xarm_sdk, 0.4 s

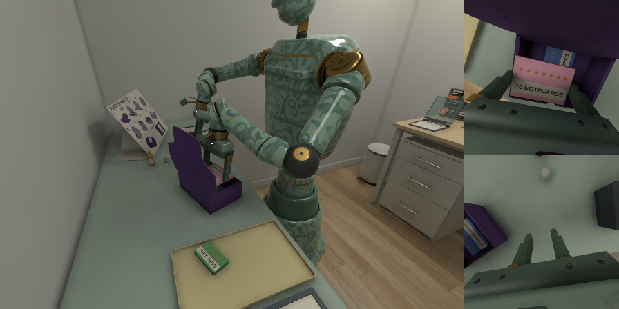R 450 -159 936, 26 -1 -97, -2 -100 0, 35. L 449 132 909, 14 7 -99, 33 -94 -2, 104. Base. Camera 616 762 1314, -30 -83 -46, -94 35 -1
right.set_servo_cartesian([449.7, -159.4, 936.2, 179.7, -15.2, -1.0])
right.set_gripper_position(268)
left.set_servo_cartesian([449.1, 132.4, 909.1, -179.0, -8.7, 19.1])
left.set_gripper_position(805)
base.move(0.0, 0.0, 0.0)

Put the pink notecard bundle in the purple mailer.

right.set_servo_cartesian([449.6, -159.4, 936.6, 179.7, -15.2, -1.0])
left.set_servo_cartesian([462.6, 93.5, 908.1, -179.5, -9.4, 19.4])
left.set_gripper_position(768)
base.move(0.0, 0.2, 0.0)
